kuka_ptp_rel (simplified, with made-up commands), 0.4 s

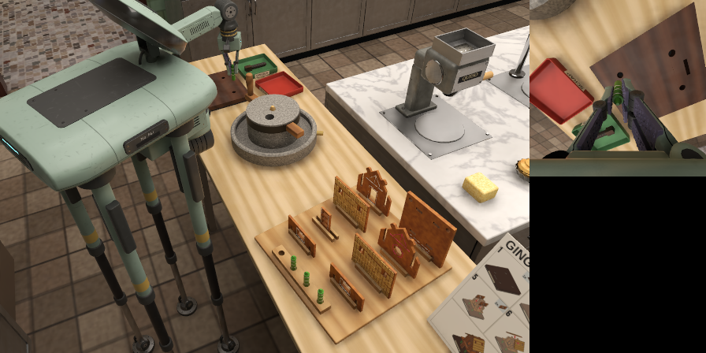R joints -80 106 78 92 73 101 128, 667 269 131, 0 -1 -100, -60 80 -1, 13. Torso joints 618. Base. Camera -392 -930 1045, 51 51 -69, 67 -74 -5

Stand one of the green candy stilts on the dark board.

PTP_REL {A1 -0.96, A2 -2.02, A3 2.76, A4 2.39, A5 2.06, A6 -2.81, A7 -0.61}
GRIP(7.6)
